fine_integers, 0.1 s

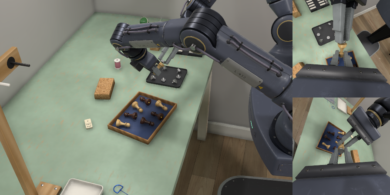R 484 -152 980, 50 60 -62, 81 -5 59, 19. L 515 -117 950, -37 -40 -84, -74 67 0, 16. Camera 350 897 1670, 15 -76 -63, -99 -15 -5
48445,-15177,98023,-18238,-21543,-13562,1872,51472,-11711,94980,10528,-23782,3061,1563

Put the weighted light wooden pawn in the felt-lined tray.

48381,-15154,97927,-21520,-14797,-12268,1093,51525,-11730,94966,10552,-23793,3075,49
